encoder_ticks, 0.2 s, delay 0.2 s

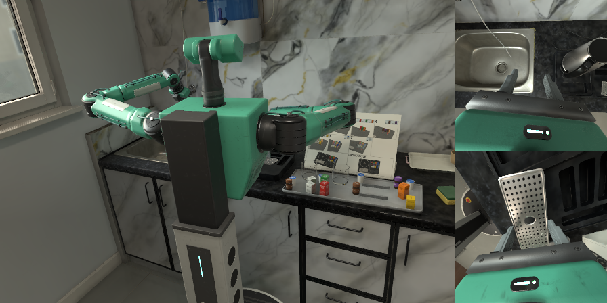R joints 83 21 -95 106 81 -84 11, 497 -6 102, 0 0 -100, 96 -26 0, 71. L joints 134 78 -121 116 81 -68 24, 581 433 345, 59 -1 -81, -22 -96 -15, 56. Torso joints 663. Base. Camera -943 -517 804, 83 40 -39, 40 -91 -10
2989,2283,962,3252,2970,1091,2177,71,3568,2934,676,3373,2969,1271,2325,56,663,0,0,2048

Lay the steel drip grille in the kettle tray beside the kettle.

2981,2114,965,3089,2977,1090,2081,63,3568,2934,676,3373,2970,1271,2325,56,663,0,0,2048
